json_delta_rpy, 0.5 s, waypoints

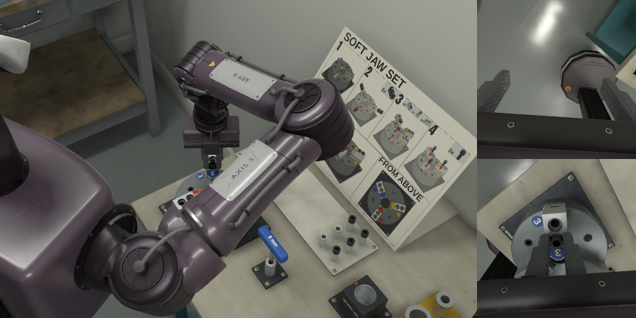R 460 -63 999, 0 0 -100, 54 -84 0, 16. L 495 347 1214, 0 0 -100, 0 -100 0, 110. Base. Camera -191 -500 1973, 55 31 -78, 51 -86 1

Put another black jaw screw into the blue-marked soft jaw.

{"right": {"position": {"x": -0.5, "y": 0.0, "z": -1.6}, "rotation": {"roll": -0.2, "pitch": -0.1, "yaw": 0.0}, "grip": 0.23}, "left": {"position": {"x": 0.2, "y": 0.0, "z": -0.1}, "rotation": {"roll": 0.0, "pitch": 0.1, "yaw": 0.0}}}
